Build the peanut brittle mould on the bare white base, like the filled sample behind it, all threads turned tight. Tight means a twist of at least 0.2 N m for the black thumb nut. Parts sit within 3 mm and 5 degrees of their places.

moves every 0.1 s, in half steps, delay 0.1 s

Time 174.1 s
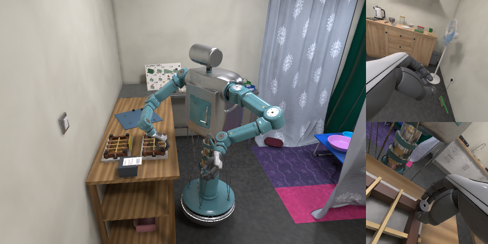C528 R454740604500600500599500488030t515524624i523569626m506569625e435683674 L514701488424557469462500593013t515467624i521439625m504439625e606645529

R500500502500500500500
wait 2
Rt500503500i500496500m501498500
Rt500505500i500494500m501496500
Ri500494500m500495500
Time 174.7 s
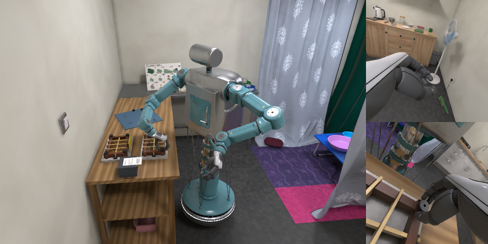C528 R454740605500600500599500488028t515525624i523568626m506568625e435683673 L514701488424557469462500593013t515467624i521439625m504439625e606645529

Rt500504500i500494500m500495500
R500500500500504502500t500499500i500498500m500495500
R500500500500508502500t500499500m500495500
R500500500500518500500t500504499i500496499m500499499
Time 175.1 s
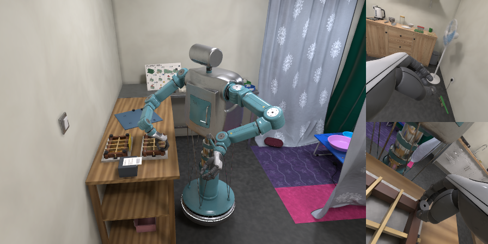C528 R454740605500600500599500487021t515527625i524564626m507563626e435683673 L514701488424557469462500593013t515467624i521439625m504439625e606645529

R498502500500532500500t501513497i499492498m499496498
R498502500500556500500t502519495i499490497m499494497
R500500500500580500500t502516495
R500500500500598500500t502517495i498490497m500493497
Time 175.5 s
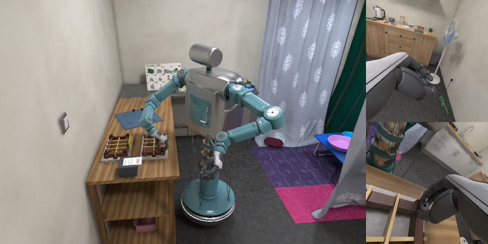C528 R454740605500600500591500458018t515530624i524562626m506563625e435684680 L514701488424557469462500593013t515467624i521439625m504439625e606645529

R500502500500606500500t503518494i498489496
R502500500500610500500t503520493i497488496m500491496
R502500500498612500500t503521493
R502500500498612500500e558554539
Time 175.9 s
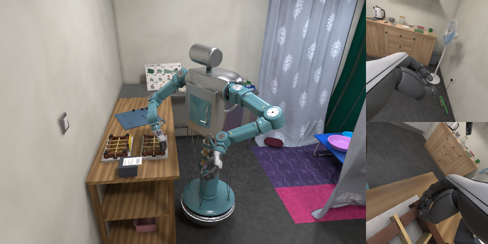C528 R454740605499600501546501411017t514530624i524562626m506563625e437688695 L514701488424557469462500593013t515467624i521439625m504439625e606645529

R502500500498612500500t504521493
R502500499500614500500
R502500499500614500500
R502500499500614500500
